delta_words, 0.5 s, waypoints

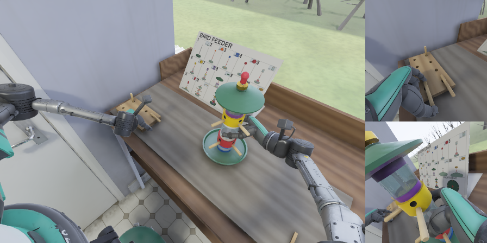R 146 464 386, -89 40 22, 24 0 97, 43, tips 16 16 124, 23 72 124, 6 76 124, -10 43 56, -22 41 51. L -174 551 489, 35 88 32, 68 0 -73, 47, tips 16 -3 124, 15 -85 126, 7 -45 65, -10 -42 58, -22 -41 53. Base. Camera 1538, -1 74 67, 100 1 0

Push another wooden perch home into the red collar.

R down 1 tipaway 0 close 15t503547483i498477492m499477490r500499501l500500500 L down 2 tipaway 0 open 7t500504500i499493500m500500500r500500499l500500500 B500500500
